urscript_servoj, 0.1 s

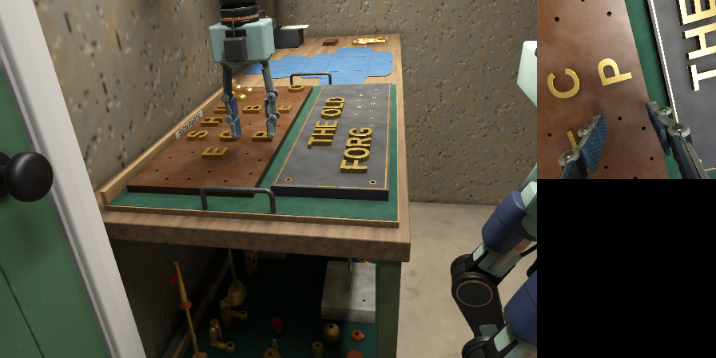R joints 17 46 34 92 -30 52 -63, 566 56 927, -1 1 -100, -100 1 1, 56. Torso joints 396. Base. Camera 327 777 1202, 26 -85 -46, -96 -24 -9
servoj([0.3045, 0.7992, 0.5863, 1.6061, -0.5206, 0.9039, -1.0914])
rq_move(152)
set_torso([0.396])
set_base([0.000, 0.000, 0.0000])

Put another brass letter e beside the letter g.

servoj([0.2421, 0.8885, 0.5727, 1.4278, -0.5261, 0.9761, -1.1077])
